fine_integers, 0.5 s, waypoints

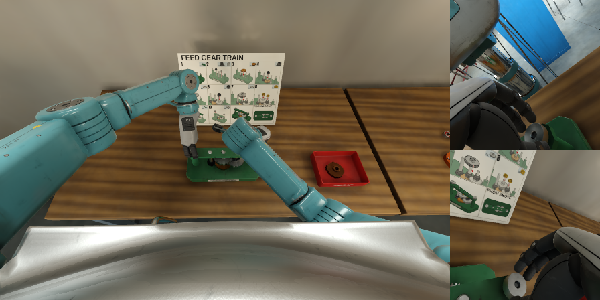R 411 -109 145, 0 0 -100, 67 -74 0, 29, tips 10 25 124, 25 69 125, 6 69 126. L 411 109 145, 0 0 -100, 99 15 0, 29, tips 21 -24 124, 25 -68 126, 4 -67 125. Base. Camera 86 -1 697, 50 -1 -87, -1 -100 0
41053,-10882,14482,-29337,-11230,47,2924,999,2472,12394,2514,6874,12537,647,6918,12562,41104,10914,14462,20425,23860,-78,2860,2133,-2386,12436,2533,-6765,12552,423,-6727,12515,0,0,0

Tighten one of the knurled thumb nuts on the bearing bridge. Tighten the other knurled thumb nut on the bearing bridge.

40259,-13325,18470,-26921,-16135,93,6051,1449,916,12399,2412,8439,12535,648,8402,12560,40622,12212,18093,16232,26855,-19,6005,1596,-927,12433,2391,-8390,12556,577,-8403,12517,45,-5,-5
